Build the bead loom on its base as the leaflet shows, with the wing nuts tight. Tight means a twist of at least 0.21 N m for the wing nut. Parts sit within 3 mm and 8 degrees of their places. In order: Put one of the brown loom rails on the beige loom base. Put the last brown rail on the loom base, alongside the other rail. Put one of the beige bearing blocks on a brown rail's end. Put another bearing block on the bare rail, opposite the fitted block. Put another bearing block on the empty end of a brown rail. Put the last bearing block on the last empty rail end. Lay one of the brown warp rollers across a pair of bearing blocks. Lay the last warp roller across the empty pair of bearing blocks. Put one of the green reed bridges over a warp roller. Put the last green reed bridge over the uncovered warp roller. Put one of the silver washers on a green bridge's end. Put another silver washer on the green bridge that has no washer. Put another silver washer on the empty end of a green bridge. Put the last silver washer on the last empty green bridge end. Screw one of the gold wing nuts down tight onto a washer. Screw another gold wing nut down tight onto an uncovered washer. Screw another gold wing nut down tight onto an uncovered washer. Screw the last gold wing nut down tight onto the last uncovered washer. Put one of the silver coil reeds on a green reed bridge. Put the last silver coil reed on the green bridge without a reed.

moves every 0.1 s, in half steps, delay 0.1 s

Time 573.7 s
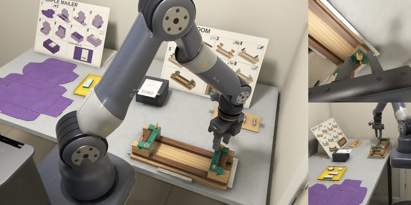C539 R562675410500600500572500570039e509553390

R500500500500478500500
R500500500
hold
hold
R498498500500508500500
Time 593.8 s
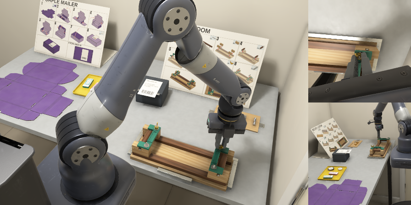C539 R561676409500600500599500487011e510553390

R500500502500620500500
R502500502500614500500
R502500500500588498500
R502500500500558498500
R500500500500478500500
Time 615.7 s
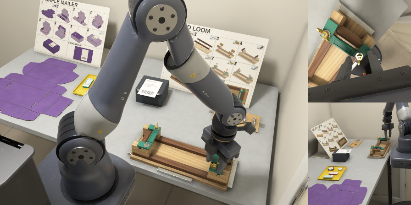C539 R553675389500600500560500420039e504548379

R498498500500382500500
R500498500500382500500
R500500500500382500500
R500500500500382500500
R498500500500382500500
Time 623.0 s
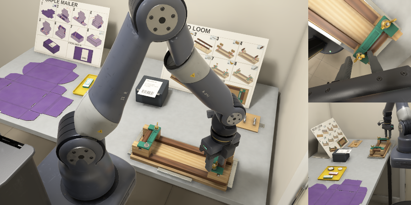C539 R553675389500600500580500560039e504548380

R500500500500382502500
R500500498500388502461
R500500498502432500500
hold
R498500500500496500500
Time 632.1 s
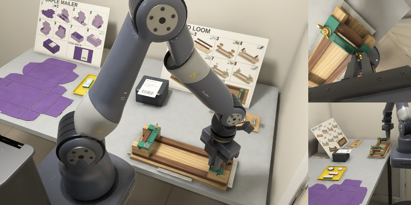C539 R553676389500600500555500416012e504548380

R500500500500528498500
R500500498500518500500
hold
hold
R500500498500512500500
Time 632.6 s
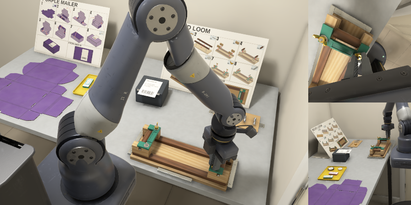C539 R553676389500600500538500407011e504548380

R500500498500520500500
R500500498500524500500
R500500500500522500500
R500500500500514500500
hold
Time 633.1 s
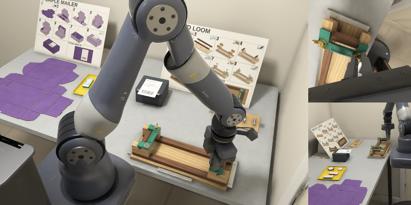C539 R553676389500600501525501403012e504548379

hold
R500500500500504500519
hold
hold
hold
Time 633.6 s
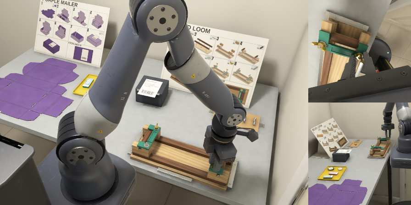C539 R553676389500600501522501403026e504548379

R498486498
R498464498
R506456518500486498511
R517462551500460500500
R525474578498438500500
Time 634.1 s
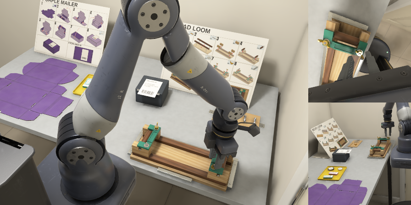C539 R553670390500600501526501403035e500546379

R531490594500424500500
R531498598500416500500
R530500592500414500500
R528500586502414500500
R527500582502414500500
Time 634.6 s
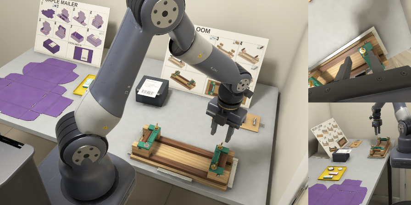C539 R561666414500600499583500444042e504550390

R527498580502414500500
R525500578500414500500
R525500578500414500500
R525500580502414500500
R525504580502414500500
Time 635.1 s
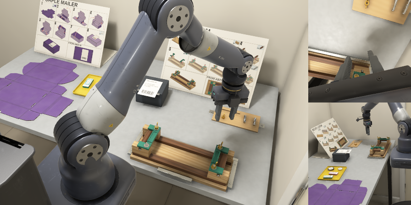C539 R569667437500600499597500523042e510558402

R527508582500414500500
R528520584500416500500
R527536582502418500500
R522550566502428500500
R514558543502442500500
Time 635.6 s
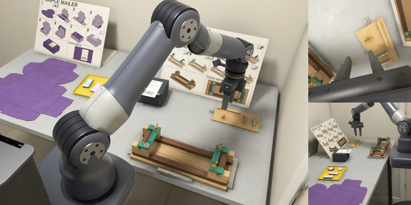C539 R576671459500600500551500586042e517571415

R506554522502460500500
R503540508502476500500
R500524502500486500500
R500510498
hold
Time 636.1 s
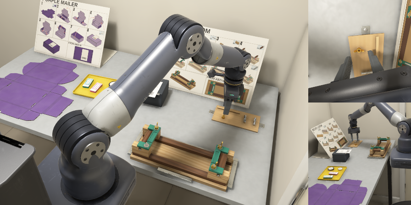C539 R578684466499600500518501598042e522582421

R498498498
hold
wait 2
R498498496
hold
hold
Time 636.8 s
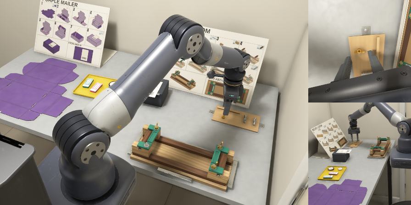C539 R578684466500600500518501598042e522582421

hold
R500512496502498498500
R502528496502496498500
R502534496
R502530498500498500500
R500522498
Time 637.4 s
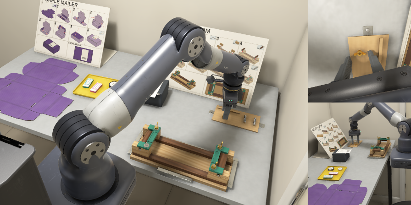C539 R578690465500600500516500599042e523584421

R500514498500500500500
R498506498
R498500498500500500460
hold
hold
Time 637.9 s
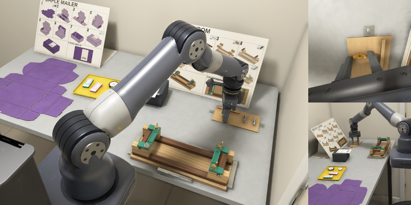C539 R579693465500600500516500599035e524586422

hold
R500494498
R500476498
R496452498500498500500
R487430491500492500500
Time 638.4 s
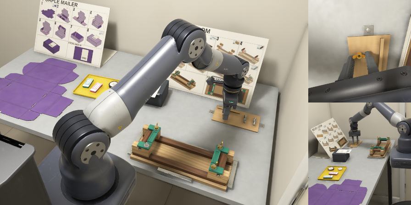C539 R579690465500600500515500599029e523585421

R476416484500488500500
R455414468500484500500
R432420454500482502500
R414436441500480502500
R406458436500478500500
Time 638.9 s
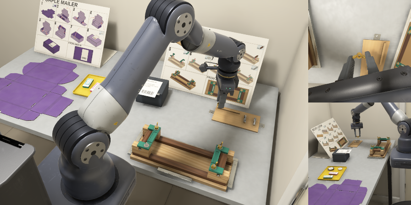C539 R567668457500600501502499600029e513566413

R402474433498476500500
R399484429498474502500
R397494429500474502500
R397498429500476502500
R397498431498476500500
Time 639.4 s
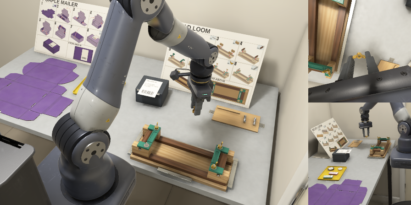C539 R540664439500600501478499598029e494548400

R399498431498476500500
R399500431500476502500
R401500431500478502500
R406500434500482502500
R417502443500484500500
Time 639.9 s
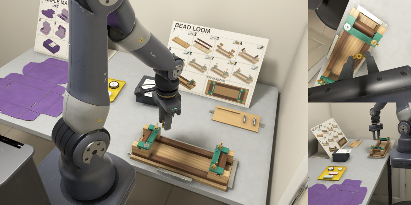C539 R512663420500600500458500591029e475539386

R431508452500488500500
R446516463498490502500
R468524479498494502500
R487526491500496500500
R498516496
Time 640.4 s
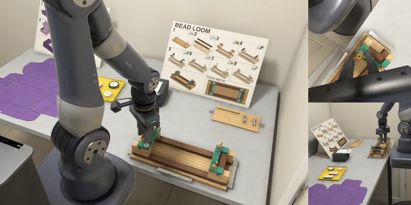C539 R497668410500600500449500586029e466537378

hold
hold
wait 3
R502502502
hold
R502500502
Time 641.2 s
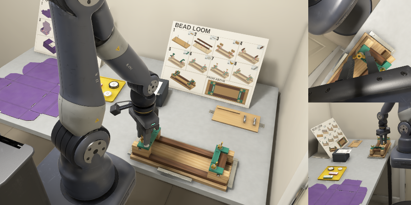C539 R497669410500600500449500586029e468537380

hold
hold
hold
R504504502
R506506501
R508508503
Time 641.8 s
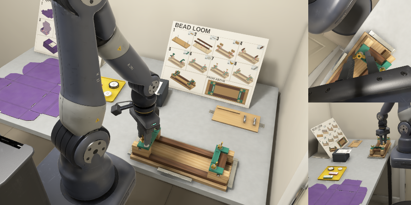C539 R498670410500600500449500586029e469537381

R508508503
R508508503
R508506503
R506508503
R504508502
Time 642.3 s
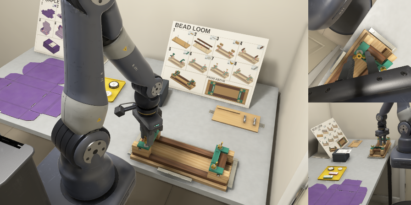C539 R500672411500600500449500586029e472538384

R500510500
R500510498
R500510498
R500510500
R500512500
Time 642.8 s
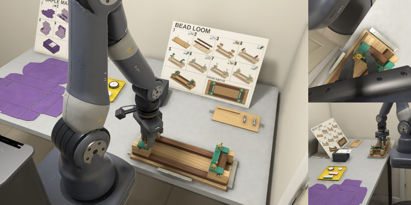C539 R500675411500600500449500586029e475539387

R500500500
hold
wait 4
R500500500500500500511
hold
hold
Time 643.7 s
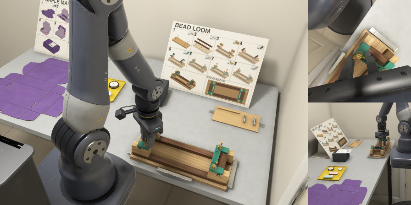C539 R500675411501600500449500586033e475539387

hold
hold
R498500498
R496500496
R496500496
hold
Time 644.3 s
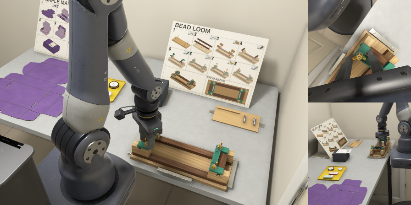C539 R500675411501600500449500586040e475539387

hold
R502500500500500502460
hold
hold
hold
hold
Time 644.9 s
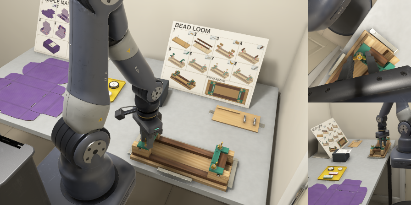C539 R500675411500600500449500586029e476539387

hold
R500500500500550500500
R500500500500600498500
R500500500500618498500
R500500500500618500500
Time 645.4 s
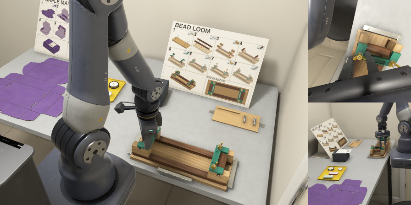C539 R500675411500600500494500600029e475539387

R500500500500618500500
R500500500500618500500
R500500502500618500500
R500500502500618500500
R500500502500618500500
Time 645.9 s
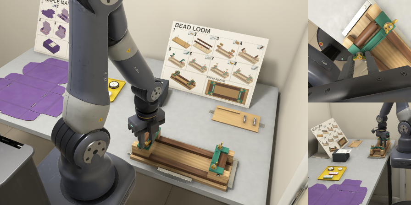C539 R500675411500600500587500549029e475539387

R500500500500618500500
R500500502500618500500
R502500502500618500500
R502500502500620498500
R502500500500620498500
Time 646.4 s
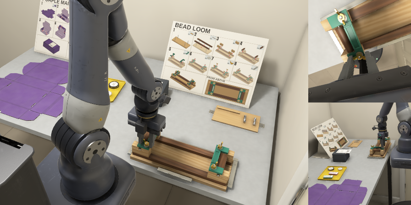C539 R499675411500600500582500442029e476539387

R502500500500618498500
R502500500500618498500
R502500500500618500500
R504500500500618500500
R504500500498618500500
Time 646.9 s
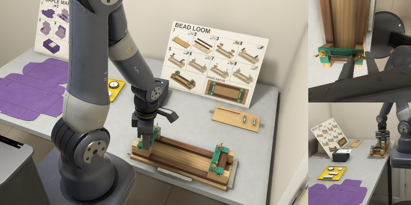C539 R499675411500600500484500401029e475539387

R504500498498618498500
R502500498498618498500
R502500498500620498500
R502500498500618500500
R502500498500620500500
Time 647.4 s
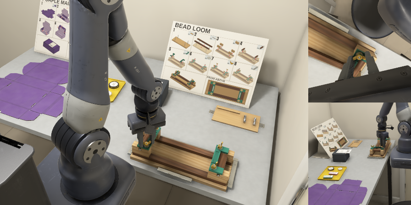C539 R499675411500600500404500472029e476539387

R502500498498618498500
R502500498498610498500
R500500498500568500500
hold
hold
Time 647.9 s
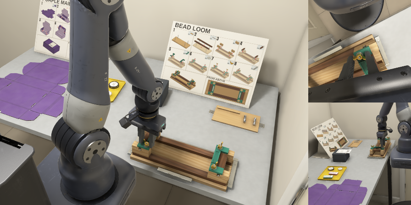C539 R500675411500600500416499555029e476539387

R500500498500452500510
R500500498500406500500
R500500500500390500500
R500500500500388500500
R502500500500386500500
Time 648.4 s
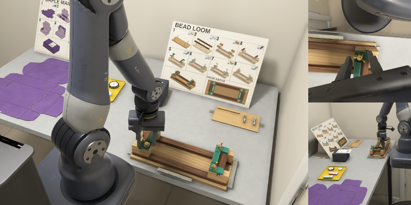C539 R499675411500600500400500491039e476539387

R502500500500388500500
R500500500500388502500
R500500498500388502500
R500498498500390500500
R500498500502388500500
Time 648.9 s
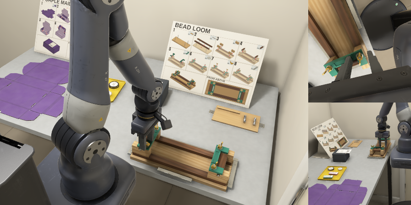C539 R500675411500600500459500409039e476539387

R500500500500386502500
R502500500500388502500
R500500500500388500500
R500500500500388500500
R500500500500390500500
